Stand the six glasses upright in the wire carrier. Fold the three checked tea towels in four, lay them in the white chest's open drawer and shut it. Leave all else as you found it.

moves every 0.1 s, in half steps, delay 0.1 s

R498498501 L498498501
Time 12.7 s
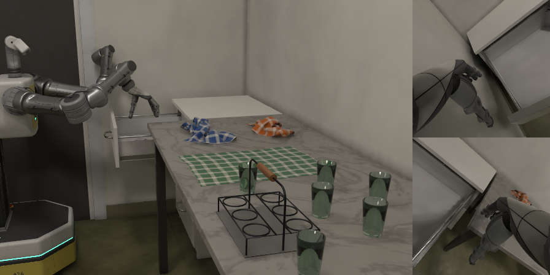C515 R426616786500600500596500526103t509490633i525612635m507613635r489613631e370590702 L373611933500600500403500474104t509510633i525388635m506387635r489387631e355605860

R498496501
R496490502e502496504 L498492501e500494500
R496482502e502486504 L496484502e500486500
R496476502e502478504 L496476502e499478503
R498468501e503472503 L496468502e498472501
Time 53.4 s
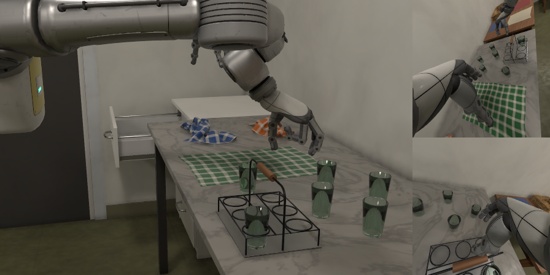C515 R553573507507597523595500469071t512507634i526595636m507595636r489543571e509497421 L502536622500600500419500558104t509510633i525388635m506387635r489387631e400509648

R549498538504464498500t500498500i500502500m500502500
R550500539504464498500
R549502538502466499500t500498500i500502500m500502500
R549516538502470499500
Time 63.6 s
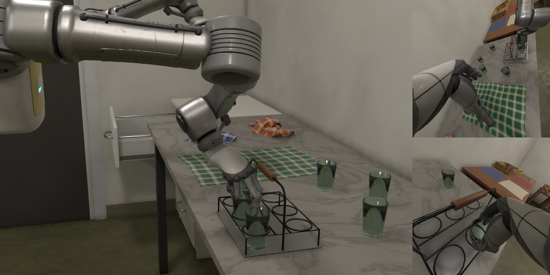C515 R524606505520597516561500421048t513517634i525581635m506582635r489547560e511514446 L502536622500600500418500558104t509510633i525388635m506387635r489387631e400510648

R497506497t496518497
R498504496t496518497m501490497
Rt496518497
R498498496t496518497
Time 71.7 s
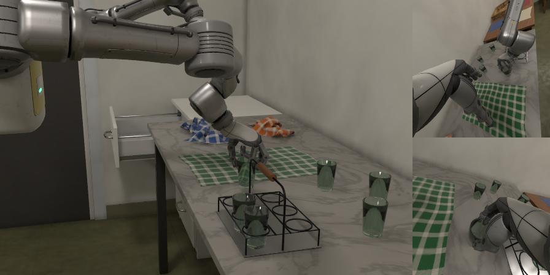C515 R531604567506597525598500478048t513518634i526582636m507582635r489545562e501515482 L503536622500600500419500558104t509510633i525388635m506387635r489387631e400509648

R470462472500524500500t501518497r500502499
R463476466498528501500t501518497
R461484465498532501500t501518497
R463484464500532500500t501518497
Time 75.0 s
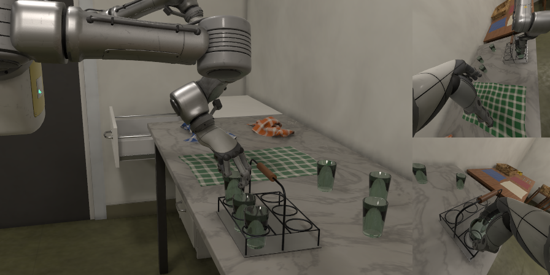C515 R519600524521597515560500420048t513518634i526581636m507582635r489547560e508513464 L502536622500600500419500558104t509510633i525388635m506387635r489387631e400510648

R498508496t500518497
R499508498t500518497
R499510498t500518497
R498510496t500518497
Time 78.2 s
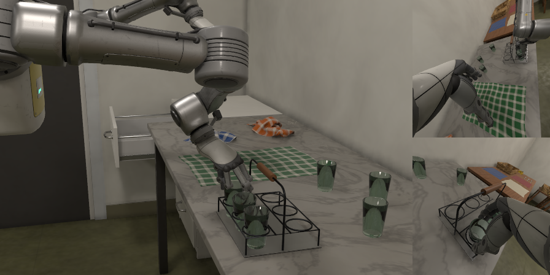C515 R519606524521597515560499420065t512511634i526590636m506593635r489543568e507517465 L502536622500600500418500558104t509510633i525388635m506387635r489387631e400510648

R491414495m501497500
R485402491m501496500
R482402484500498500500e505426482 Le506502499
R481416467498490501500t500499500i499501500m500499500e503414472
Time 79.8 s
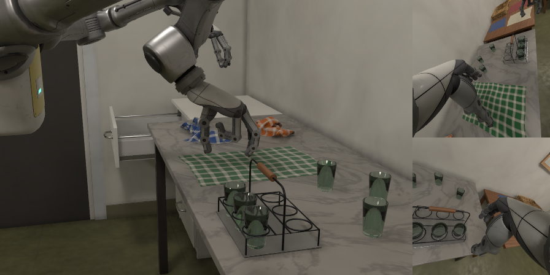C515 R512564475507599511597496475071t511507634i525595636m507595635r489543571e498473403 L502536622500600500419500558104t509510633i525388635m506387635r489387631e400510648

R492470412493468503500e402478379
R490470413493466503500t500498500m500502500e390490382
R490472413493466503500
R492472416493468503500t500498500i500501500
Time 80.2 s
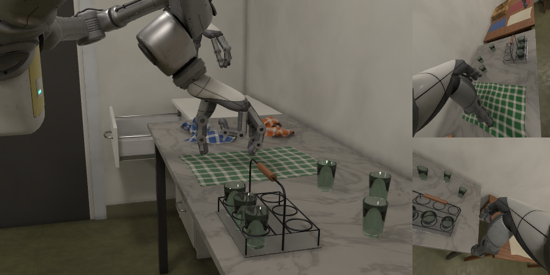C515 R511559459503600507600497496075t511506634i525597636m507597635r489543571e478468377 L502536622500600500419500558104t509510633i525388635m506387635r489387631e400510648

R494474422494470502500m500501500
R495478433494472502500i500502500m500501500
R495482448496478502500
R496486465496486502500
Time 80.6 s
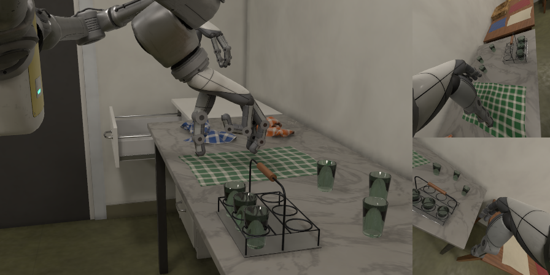C515 R510553441500600502598499522078t511504634i525598636m507598635r489543571e453472358 L502536622500600500419500558104t509510633i525388635m506387635r489387631e400510648

R497494484
hold
R498500501500500500500
hold
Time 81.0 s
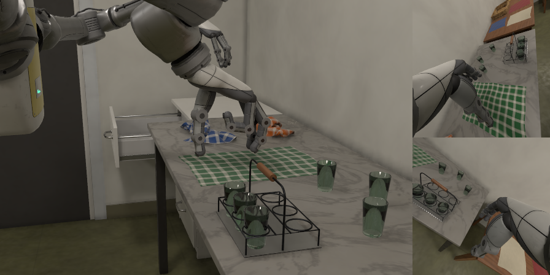C515 R510552436500600501596500528078t511504634i525599636m507598635r489543571e447474355 L502536622500600500418500558104t509510633i525388635m506387635r489387631e400510648

B502500500
B509499500
B520498500
B531497500
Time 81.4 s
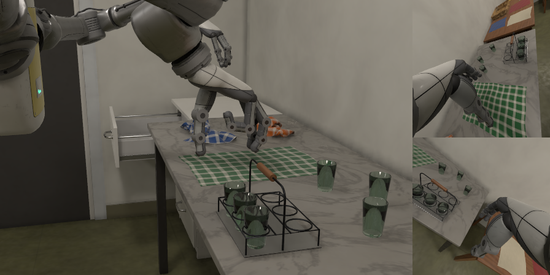C515 R510552436500600501596500528078t511504634i525599636m507598635r489543571e448474355 L503536622500600500419500558104t509510633i525388635m506387635r489387631e402510648

B540496500
R506502499 B547495500
B552495500
B553495500
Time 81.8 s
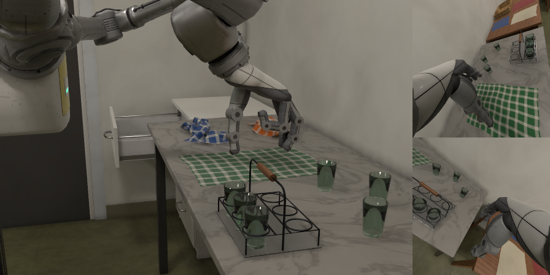C515 R524552439500600501596500528078t511504634i525599636m507598635r489543571e464474358 L517536625500600500419500558104t509510633i525388635m506387635r489387631e418510651

B551495500
B547496500
B542496500
B534497500
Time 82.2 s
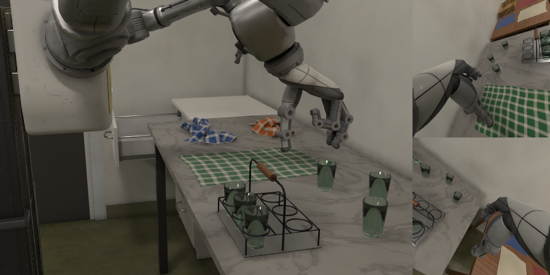C515 R549552443499600501596500528078t511504634i525599636m507598635r489543571e485474361 L542536629500600500419500558104t509510633i525388635m506387635r489387631e439510655

B524498500
B512499500
hold
hold
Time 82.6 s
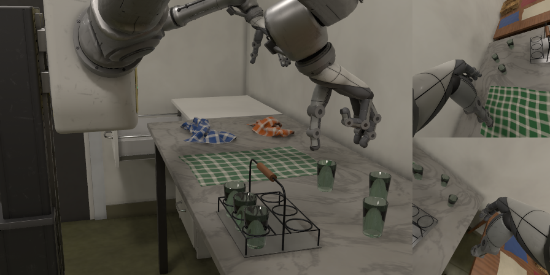C515 R560552445499600501596501528078t511504634i525599636m507598635r489543571e495474363 L553537631499600500419499558104t509510633i525388635m506387635r489387631e449509657

hold
hold
hold
hold
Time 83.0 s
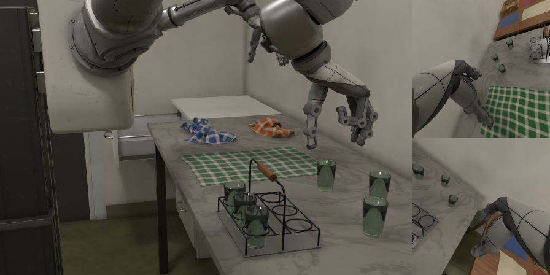C515 R558552444500600501596500528078t511504634i525599636m507598635r489543571e496474363 L551536630500600500418500558104t509510633i525388635m506387635r489387631e449510657

hold
hold
hold
hold
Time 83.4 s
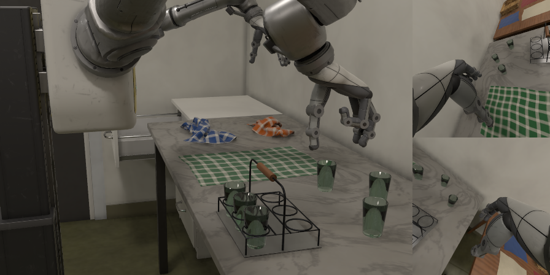C515 R559552445500600501596500528078t511504634i525599636m507598635r489543571e496474363 L552536630500600500419500558104t509510633i525388635m506387635r489387631e449510657

hold
Lr500503500
Lr499527500
Li501500500r499558481
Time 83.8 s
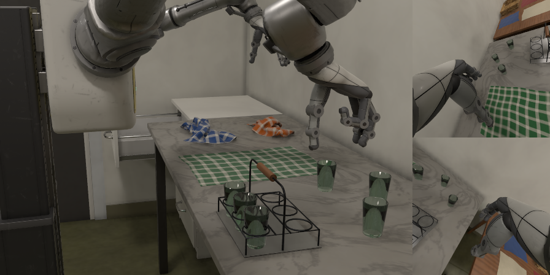C515 R559552445500600501596500528078t511504634i525599636m507598635r489543571e496474363 L552536631500600500419500558104t509510633i525388635m506387635r489387631e449510657

Lr500562454
Lr501538446
Lr502513464
hold
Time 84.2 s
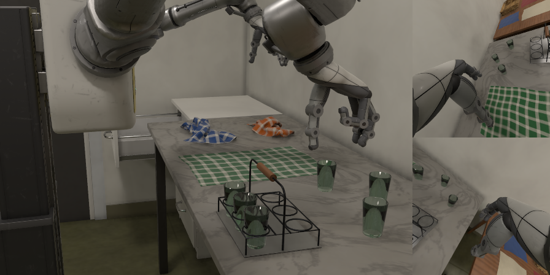C515 R559552445500600501596500528078t511504634i525599636m507598635r489543571e496474363 L552536631500600500419500558104t509510633i526388635m506387635r488455589e449510657

Lr501501493
L499500494t500499500i500501500m500501500
L506506473498498501500
L514514452t500499500i500501500m500502500
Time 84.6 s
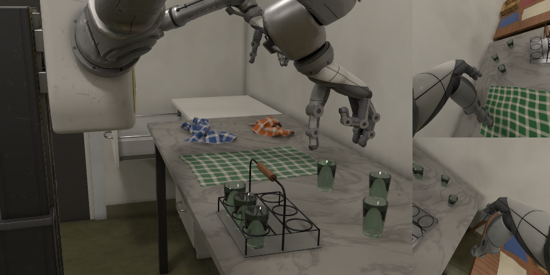C515 R559552445500600501596500528078t511504634i525599636m507598635r489543571e496474363 L552536630500600500419500558104t509510633i526388635m506387635r490457573e450510657

L522524431496498502500
L529528416494496502500t500498501i500502501m500502500
L530530408494494502500
L530530408494496502500t500497500i500503500m500502500
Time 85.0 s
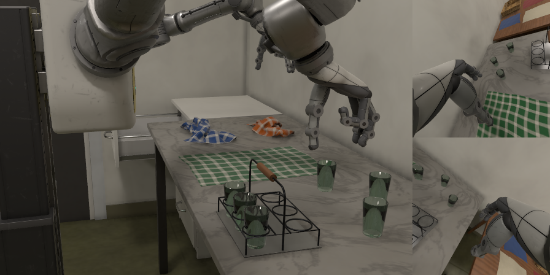C515 R559552445500600501596500528078t511504634i525599636m507598635r489543571e496474363 L557541617498600497417500556103t509509633i526389635m506389635r490457572e457514655

L528530409494496502500t500496501i500502500
L528530409494496502500t500492502i500503501m500504501r500499497
L529530411494496501500t500499500i500501500m500502500r500499500
L529530411494496501500t500498500r499500500
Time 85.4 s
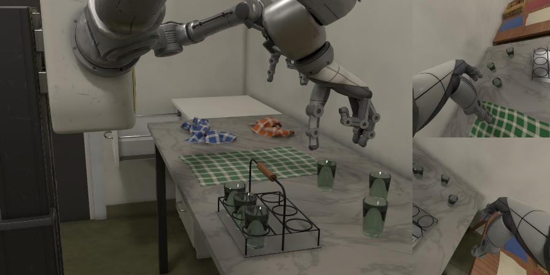C515 R559552445500600501596500528078t511504634i525599636m507598635r489543571e496474363 L564548597495600494415500553096t510504635i526392636m506392635r490457571e468521650

L529530411496496502500t499494500i500504500m500503500r500500499
L529530411496496502500t500502499i500495498m500502500r500500501
L529532411494496501500t500501499i500494498r500500501
L529530411494494501500t500502499m500502500
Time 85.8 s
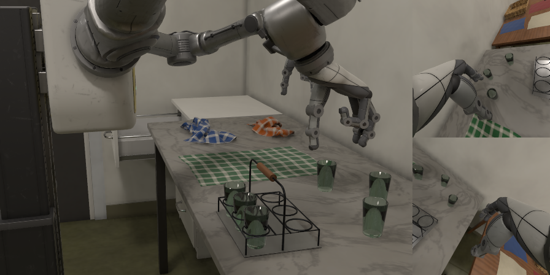C515 R559552444500600501596500528078t511504634i525599636m507598635r489543571e496474363 L571555578494599490414500551086t510499635i525399638m506395636r489456570e481529642

L529530411494494502500
L527530412494496502500t500498500i501497498m500502500
L527532412494496501500i501501498
L530530413494496501500t500496500i501493498m500502500r500500499
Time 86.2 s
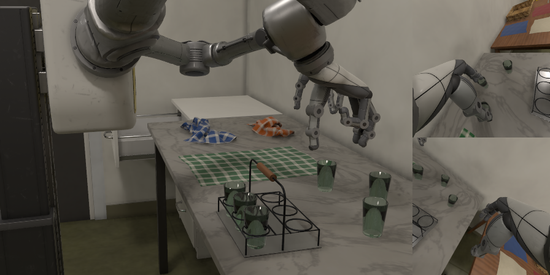C515 R559552444500600501596500528078t511504634i525599636m507598635r489543571e496474363 L578562559492599486412500548088t510501634i525397638m506397636r489456571e493536631

L529530411494496502500t500491501i500496499m500505500r500500497
L528530414496494502500t500499500i500495499m500503500r501500500
L528532414496494500500t500501500i500503500r500500501
L530530413494496501500t500502499i500506499m501501500
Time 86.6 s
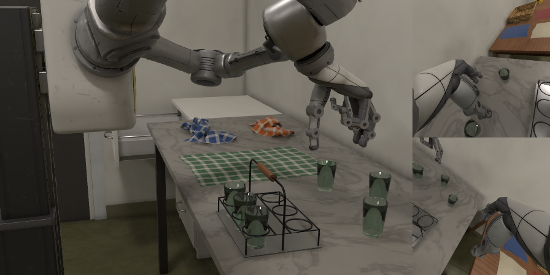C515 R559552444500600501596500528078t511504634i525599636m507598635r489543571e496474363 L585569540490598482410499545082t511495635i526392636m506401636r489456570e503542618

L530528413494496501500t500502500i500506500m501500500
L530532413494496501500t500497500i500498500m500503500r500500499
L529538416496496500500t500499500i500499500m500501500r500501500e530514424
L530544419497496499500i500502500r500500501
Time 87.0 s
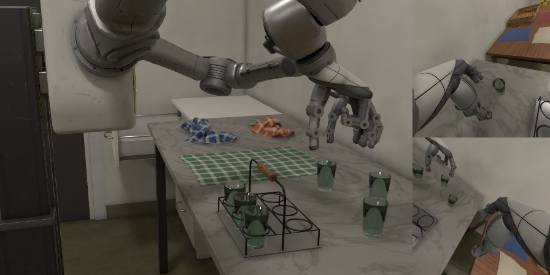C515 R559552444500600501596500528078t511504634i525599636m507598635r489543571e496474363 L592576520489597478409500542082t511497634i526397636m507402636r489456571e511546602

L531550426i500502500r500500501
L528558433i500503500
L521566454
L512570473
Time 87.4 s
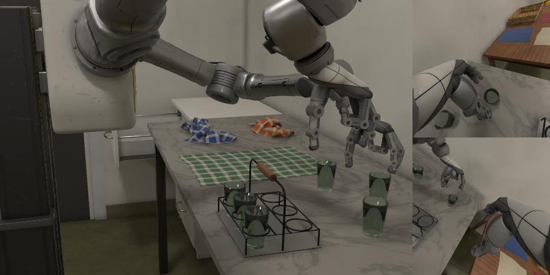C515 R559552444500600501596500528078t511504634i525599636m507598635r489543571e496474363 L598585506489597477409500541080t511496634i526398636m507402636r489457572e516549586

L503560492i500502500
L499550503t500497500i500499500m500502500r500500499
L498540505t500491500i500502500m500505499r500500497
L497536503500500500500t500499500i500501500m500502500r500500499
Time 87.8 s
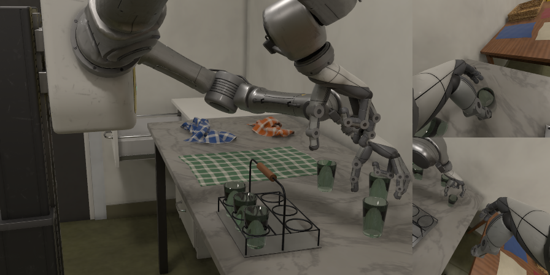C515 R559552444500600501596500528078t511504634i525599636m507598635r489543571e496474363 L601600500490597477409500541078t511496634i526401636m507403636r489457572e514554579

L498528501t500501500i500502500r500500501
L498522501t500502499i500502499m500499500
L497516503
L497510503t500501500i500498500
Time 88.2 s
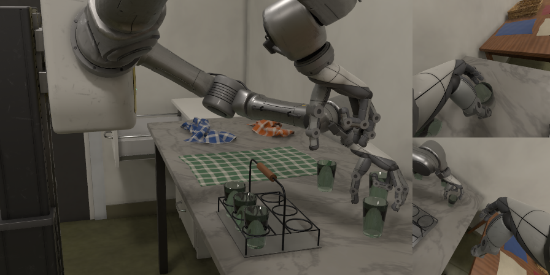C515 R559552444500600501596500528078t511504634i525599636m507598635r489543571e496474363 L601606500489597477409500541074t511493634i526402636m507405635r489457571e513557577

Lt500500501i500502500
hold
Lt500500499i500500499
Lt501497499i500501500m500504500
Lt501494499i500504500m500507500
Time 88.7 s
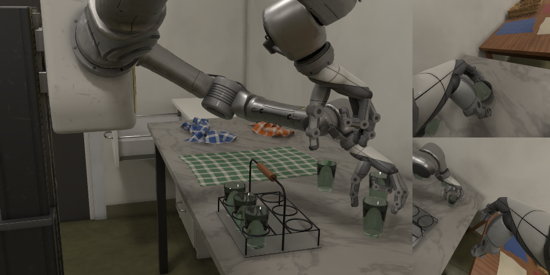C515 R559552444500600501596500528078t511504634i525599636m507598635r489543571e496474363 L601608500490597477409500541072t511493634i525404635m507405635r489457571e513557577

Lt501491500i500509500m500510500
Lt502490500i500511500m500511500
Lt502489501i500511500m500510500
Lt500497500i500505500m500501500
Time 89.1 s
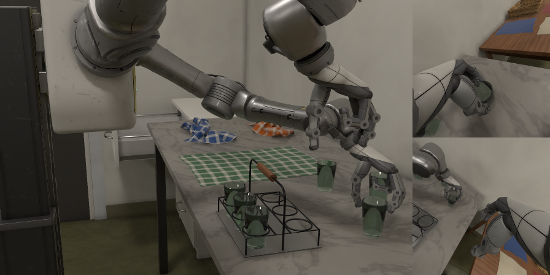C515 R559552444500600501596500528078t511504634i525599636m507598635r489543571e496474363 L601608500490597477409500541052t513484634i525414635m507416635r489457571e513557577

Lt500501500i500499500m500501500
Lt500494499i500502500m500504499r500500499
Lt501487498i499506499m500508498r500500497
Lt501482498i499509499m500509498
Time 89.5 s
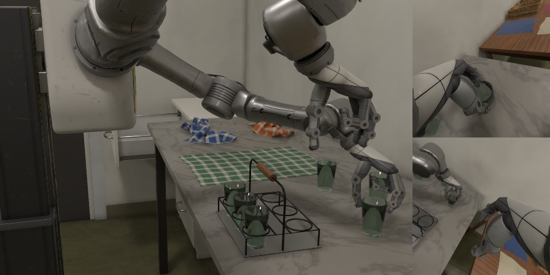C515 R559552444500600501596500528078t511504634i525599636m507598635r489543571e496474363 L601608500489597477409500541051t513483634i526416635m507416635r489457571e513557577

Lt501483498r500500497
Lt501483498i499509499m500510498r500500497
Lt501483497r500500497
Lt501483497r500500497
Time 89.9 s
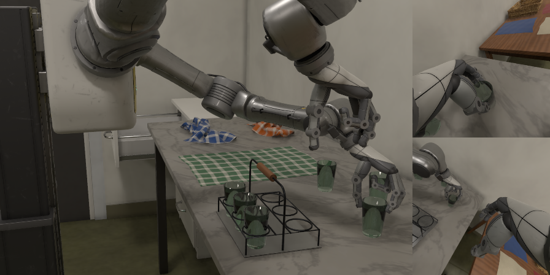C515 R559552444500600501596500528078t511504634i525599636m507598635r489543571e496474363 L601608500489597477409500541049t513482634i526417635m507417635r489456567e513557577

Lt501483497i499508499r500499497
Lt501483497r500499497
Lt501483497r500499497
Lt501483497
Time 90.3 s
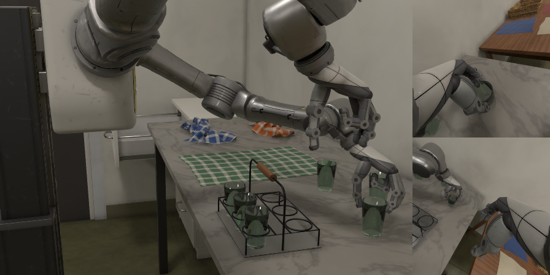C515 R559552444500600501596500528078t511504634i525599636m507598635r489543571e496474363 L601608500490597477409500541049t513482634i526417635m507417635r489456563e513557577

L497498503t501483497r500499498
Lt501483497
Lt501483497r500498499
Lt501483497
L496492502t501483497
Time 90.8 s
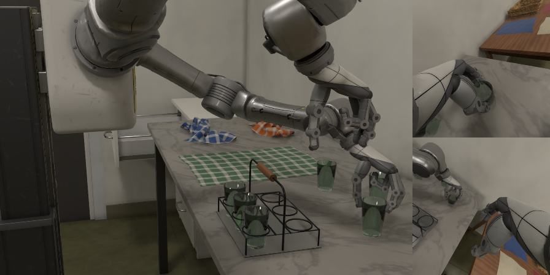C515 R559552444500600501596500528078t511504634i525599636m507598635r489543571e496474363 L601608500490597477409500541049t513482634i526417635m507417635r489454561e513557577

L496472502t501483497
L494452501500502500500t501483497
L480444498500508500500t501483497e511474521
L465446495500516500500t501483497
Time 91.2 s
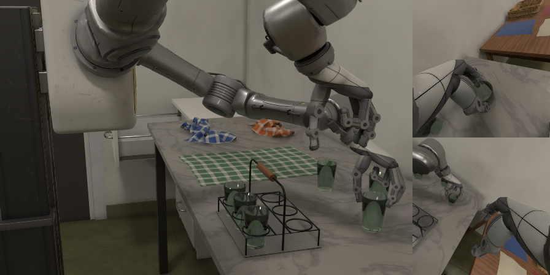C515 R559552444499600501596500528078t511504634i525599636m507598635r489543571e496474363 L601603501489597477409500541049t513482634i526417635m507417635r489453560e513556579

L452458495500524500500t501483497
L445472493498530501500t501483497
L442480492498532501500t501483497
L440480493500532500500t501483497
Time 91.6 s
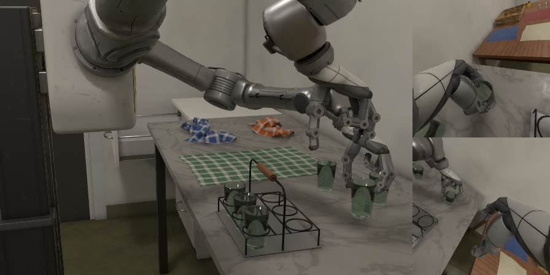C515 R559552444500600501596500528078t511504634i525599636m507598635r489543571e496474363 L592595499486597479416500555049t513482634i526417635m507417635r489453560e514552586

L440480491500532500500t501483497
L440482491498532501500t501483497
L439482490499532503500t501483497
L437484490501530502500t501483497
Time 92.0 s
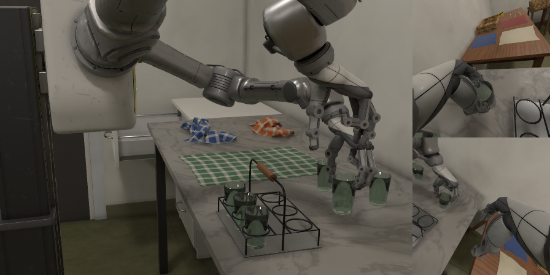C515 R559552444500600501596500528078t511504634i525599636m507598635r489543571e496474363 L579591497482597482431501572049t513482634i526417635m507417635r489453560e513551591

L428490485500526500500t501483497
L420498482498522501500t501483497
L420506482499516503500t501483497
L432512484501512502500t501483497
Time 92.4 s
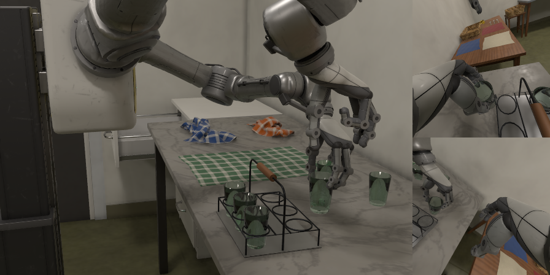C515 R559552444499600501596500528078t511504634i525599636m507598635r489543571e496474363 L565590494479597486446501584049t513482634i526417635m507417635r489453560e511551594

L453520488501508502500t501483497
L473522492t501483497
L488512497498502501500t501483497
Lt501483497
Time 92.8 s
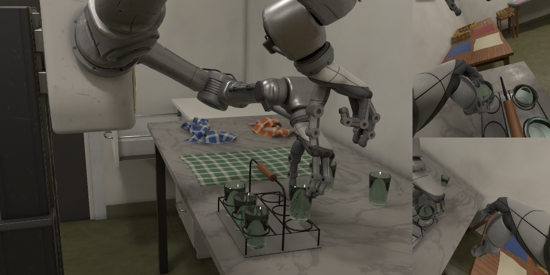C515 R559552444500600501596500528078t511504634i525599636m507598635r489543571e496474363 L555594491478597487451500587049t513482634i526417635m507417635r489453560e509555595

Lt501483497
Lt501483497
L499498503t501483497
L499502503t501483497
L498506501t501483497
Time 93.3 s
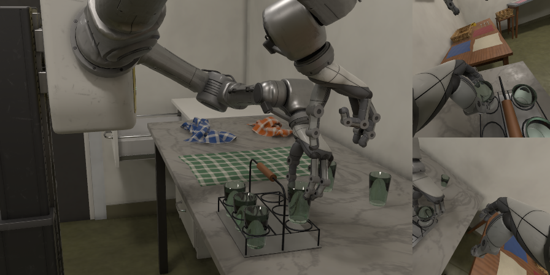C515 R559552444500600501596500528078t511504634i525599636m507598635r489543571e496474363 L554594491477597487451500587049t513482634i526417635m507417635r489453560e508556595

L496508502t501483497
L496508502t501483497
L498508501t501483497
L498508501t501483497
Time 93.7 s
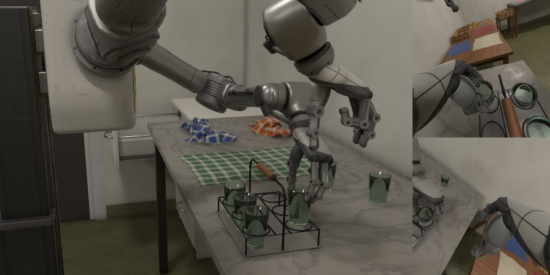C515 R559552444500600501596500528078t511504634i525599636m507598635r489543571e496474363 L555596491477597487451500587049t513482634i526417635m507417635r489453560e508557594

L499510503502500499500t501483497
L497510503t501483497
L496508502t500483497
L498508501t500483497
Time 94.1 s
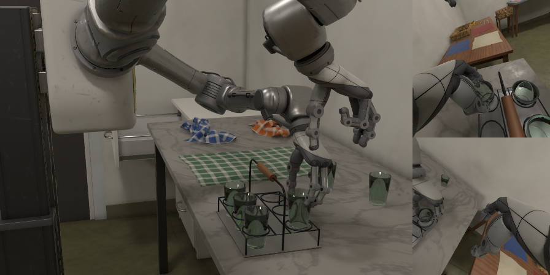C515 R559552444500600501596500528078t511504634i525599636m507598635r489543571e496474363 L555599491477597488452500587049t513482634i526417635m507417635r489453560e507558594

L498508501t500483497
L498510501t500483497
L498510501t500483497
L496510502t500483497
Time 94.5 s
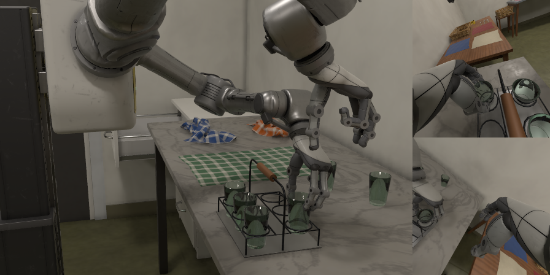C515 R559552444500600501596500528078t511504634i525599636m507598635r489543571e496474363 L555601491478597488451500587049t513482634i526417635m507417635r489453560e507559594

L496508502t500483497
L498508501t500483497
L498510501t500483497
L496510502t500483497
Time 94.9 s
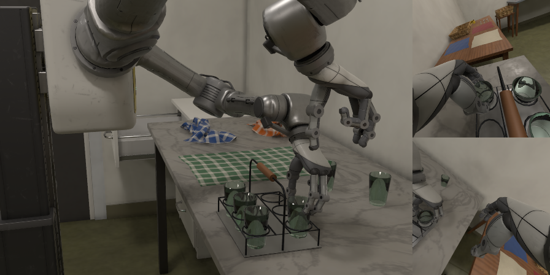C515 R559552444500600501596500528078t511504634i525599636m507598635r489543571e496474363 L555604491478597488451500587049t513482634i526417635m507417635r489453560e506560593

L496508502t500483497
L498508501t500483497
L498508501t500483497
L499506503t500483497
